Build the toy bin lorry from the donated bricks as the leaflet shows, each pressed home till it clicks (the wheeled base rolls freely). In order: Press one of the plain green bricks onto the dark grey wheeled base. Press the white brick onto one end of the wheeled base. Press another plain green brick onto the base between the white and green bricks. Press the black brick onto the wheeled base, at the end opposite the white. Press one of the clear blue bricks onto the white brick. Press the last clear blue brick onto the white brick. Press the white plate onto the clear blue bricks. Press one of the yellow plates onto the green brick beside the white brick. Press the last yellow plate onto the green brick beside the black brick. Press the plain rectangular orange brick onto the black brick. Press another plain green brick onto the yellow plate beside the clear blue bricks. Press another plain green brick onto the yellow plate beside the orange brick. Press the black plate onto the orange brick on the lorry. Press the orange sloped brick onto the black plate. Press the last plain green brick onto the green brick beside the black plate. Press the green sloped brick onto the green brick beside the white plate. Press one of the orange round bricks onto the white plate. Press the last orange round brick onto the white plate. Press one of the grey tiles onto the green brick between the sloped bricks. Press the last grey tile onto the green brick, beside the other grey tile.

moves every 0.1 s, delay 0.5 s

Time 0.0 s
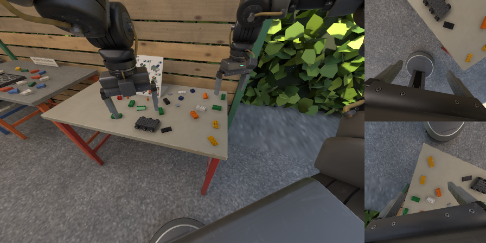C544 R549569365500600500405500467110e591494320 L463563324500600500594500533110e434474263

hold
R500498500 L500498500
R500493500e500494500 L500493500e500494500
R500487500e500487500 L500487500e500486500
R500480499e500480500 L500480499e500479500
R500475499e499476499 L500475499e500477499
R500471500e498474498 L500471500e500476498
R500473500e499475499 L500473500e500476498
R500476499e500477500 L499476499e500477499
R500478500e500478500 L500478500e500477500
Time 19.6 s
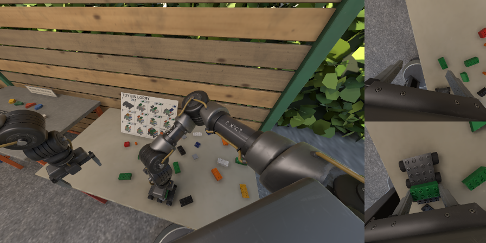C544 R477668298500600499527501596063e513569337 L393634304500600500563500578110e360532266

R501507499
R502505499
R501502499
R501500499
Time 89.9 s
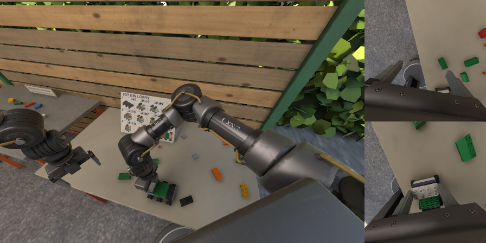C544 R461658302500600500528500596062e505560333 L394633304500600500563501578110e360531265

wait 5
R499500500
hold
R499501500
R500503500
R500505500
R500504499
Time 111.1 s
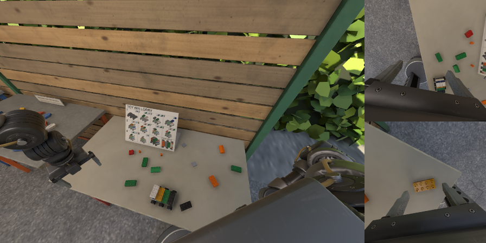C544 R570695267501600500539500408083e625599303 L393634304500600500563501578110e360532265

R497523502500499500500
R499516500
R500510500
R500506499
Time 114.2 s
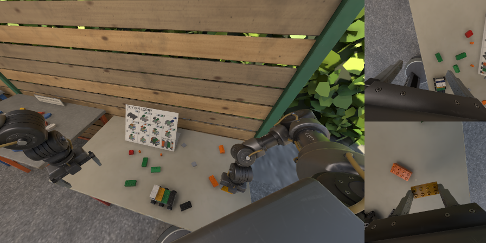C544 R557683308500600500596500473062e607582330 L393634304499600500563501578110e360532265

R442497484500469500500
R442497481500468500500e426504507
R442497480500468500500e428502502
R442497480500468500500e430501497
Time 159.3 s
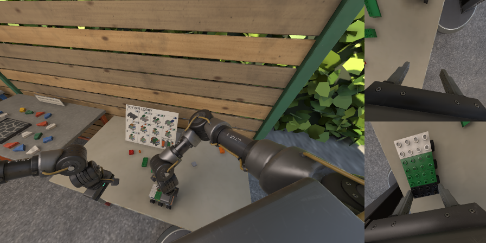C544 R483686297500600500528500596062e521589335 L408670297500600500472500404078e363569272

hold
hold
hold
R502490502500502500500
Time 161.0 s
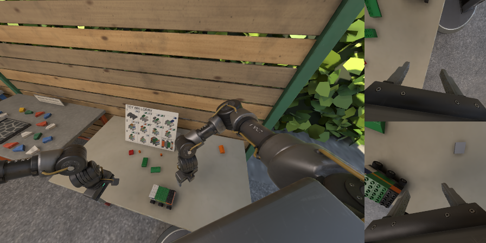C544 R509682319500600500588500547080e559583345 L408670297500600500472500404078e363569271

R542505538500538500500
R542506538500538500503
R542506539501537500500
R542506539501537500500e522498492
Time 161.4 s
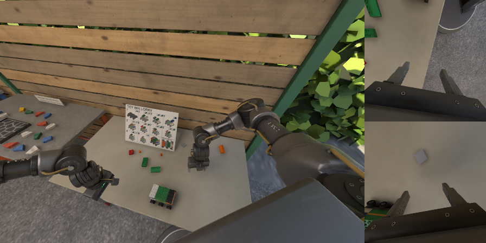C544 R525684334500600500600500498083e578581343 L408669297500600500472500404078e363569271

R542506539500538500500
R542506538500538500500
R542506538500538500500
R542506538501537499500
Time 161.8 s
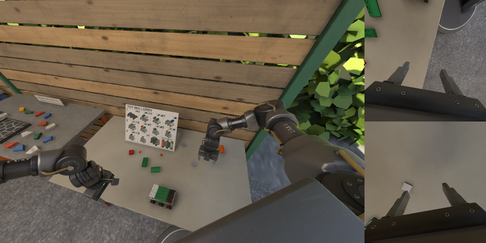C544 R540686347500600499589500454083e589581340 L408669297500600500472500404078e363569271

R539508536501535500500
R534510532500531500500
R524512522500521500500
R513511513500511499500
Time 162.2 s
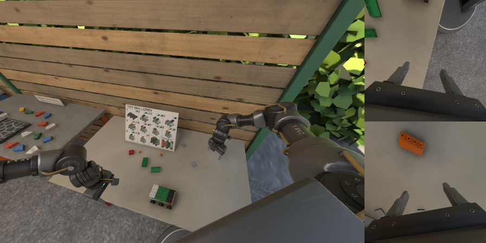C544 R558689364500600499549500413086e598581336 L408669297500600500472500404078e363569271

R506507505501504499500
hold
R501500500
hold
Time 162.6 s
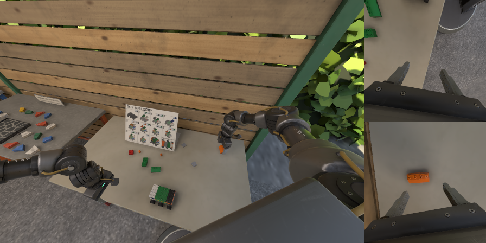C544 R572692376500600500510500401086e597584335 L408669297500600500472500404078e363569271

hold
R499510499
R498519499
R499522498
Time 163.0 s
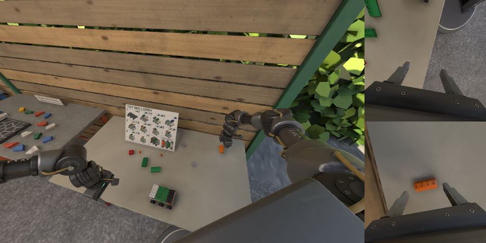C544 R575695380500600500500500400086e594587336 L408669297500600500472500404078e363569271

R499517500
R500511500500501500500
R499507500
hold
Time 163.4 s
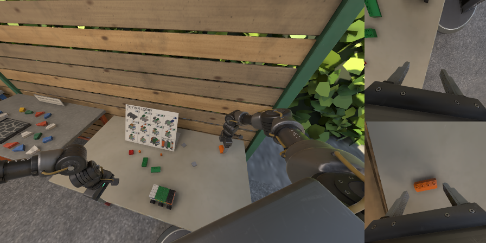C544 R575697380500600500500500400086e592589336 L408669297500600500472500404078e363569271

hold
hold
R501500500500500500465
hold
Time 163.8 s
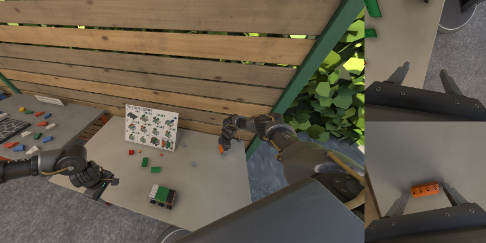C544 R575703380500600500500500400086e589593335 L408669297500600500472500404078e363569271

hold
hold
hold
hold
hold
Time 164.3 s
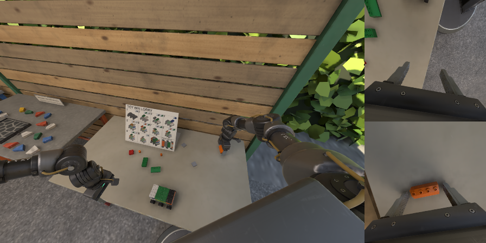C544 R575704380500600500499500400086e588593335 L408669297500600500472500404078e363569271

hold
R500487500
R498475498500498500500
R488468489500488500500e523472502
R476471478500476500500
R466478468500467500500
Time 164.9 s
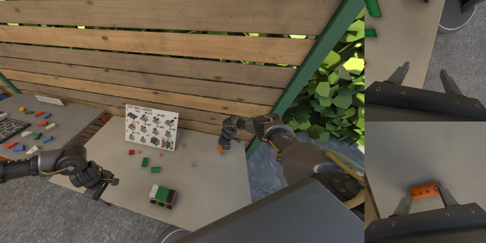C544 R575704380500600500499500400062e588593335 L408669297500600500472500404078e363569271

R461486464499463500500
R458491462499462500500
R457493462499462500500
R457494461500462500500
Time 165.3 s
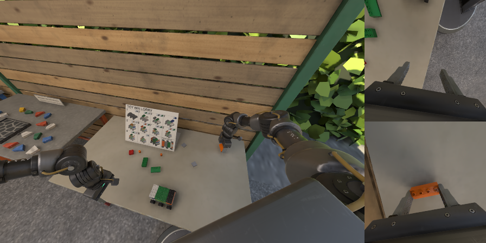C544 R574696378500600500504500400062e594587335 L408669297500600500472500404078e363569271

R458494461500462500500e481496509
R458494461499462500500
R458494462499462500500
R458494462499463500500
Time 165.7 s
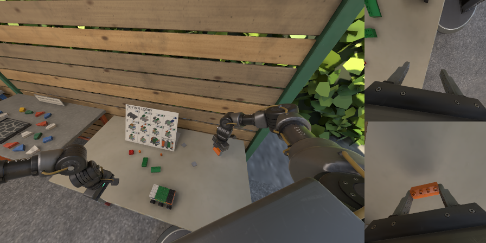C544 R559689366501600500550500413062e597581337 L408669297500600500472500404078e363569271

R458494462500463500500
R458494461500462500500
R459494461500462500500e455501508
R458493461499463500500e451500507
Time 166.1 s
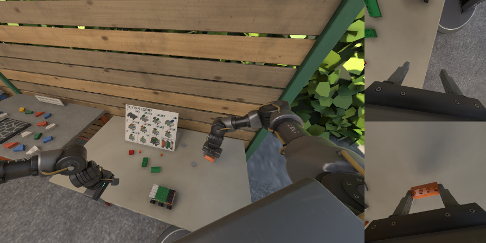C544 R541687349500600500589500455062e587581341 L408670297500600500472500404078e363569272

R458493462499463500500e448500504
R458494462499463500500e445502500
R458494462500462500500
R459494462500462500500
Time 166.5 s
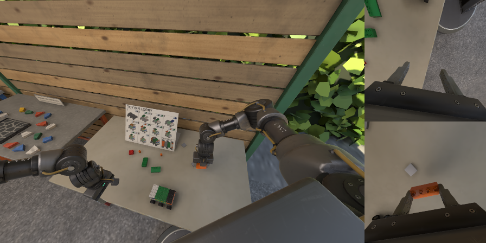C544 R526685336500600500600500498062e577582343 L408670297500600500472500404078e363569271

R459493462500463500500
R461495463500465500500
R464497467500469500500
R471501473500474500500
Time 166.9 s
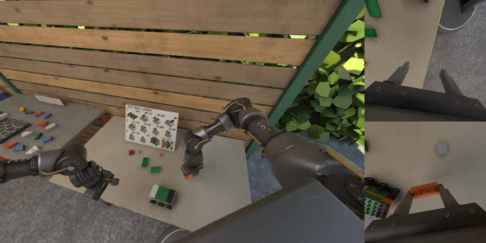C544 R510682321500600500588500547062e557582345 L408670297500600500472500404078e363569271

R477503479500480501500
R485505485500488501500
R491505491
R496503496
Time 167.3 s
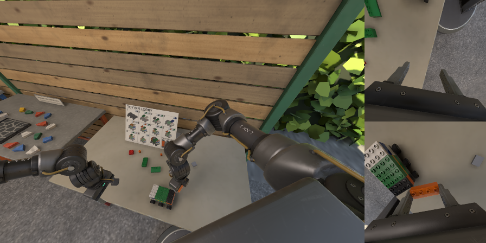C544 R492680304501600500549500587062e529583340 L408670297500600500472500404078e363569271

R498501499
hold
R500500500
hold
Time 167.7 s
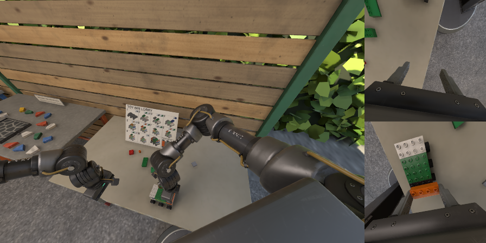C544 R484681297500600500527500596062e521585336 L408670297500600500472500404078e363569271

hold
hold
hold
hold
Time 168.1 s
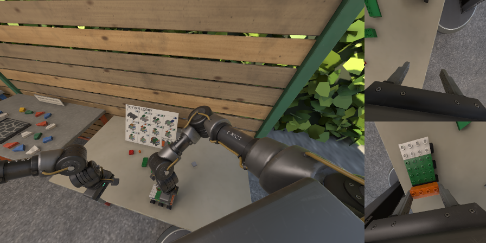C544 R483682296500600500527500596062e520585336 L408670297500600500472500404078e363569271

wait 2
R500502500
R500504500
R501505500
R500505500
R500504499
R500503498
R500505498
R500507499
R501510499
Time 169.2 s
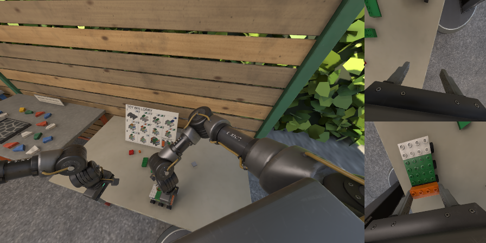C544 R483683296500600500527500596062e520586335 L408670297500600500472500404078e363569271

R501512499499500499500 L500500500
R501511500
hold
hold
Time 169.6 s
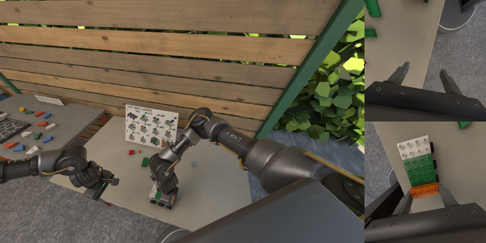C544 R483684296500600501528500596062e520586335 L408670297500600500472500404078e363569271

hold
hold
hold
hold
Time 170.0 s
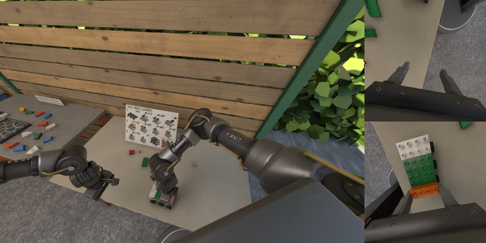C544 R482685297500600500528500596063e520587335 L408670297500600500472500404078e363569272

hold
hold
hold
hold
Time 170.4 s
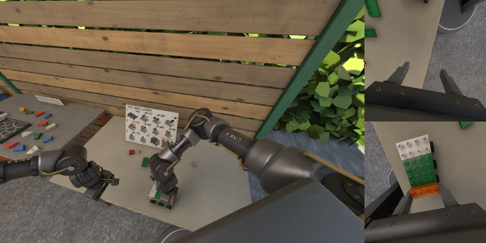C544 R482685297500600500528500596063e520587335 L408670297500600500472500404078e363569272

hold
hold
R502509499
R502505499
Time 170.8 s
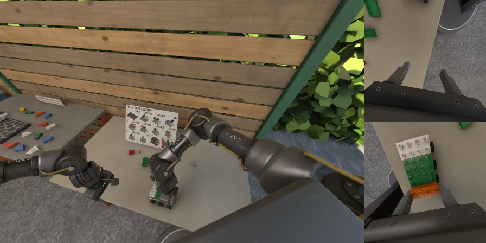C544 R482685297500600500528500596063e520587335 L408670297500600500472500404078e363569272

R501501499500500500515
R501500500
R500500500
hold
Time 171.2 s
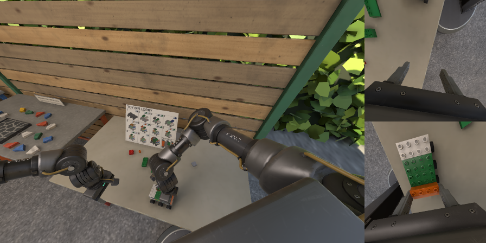C544 R482685297500600500528500596063e520587335 L408670297500600500472500404078e363569272

hold
hold
hold
hold
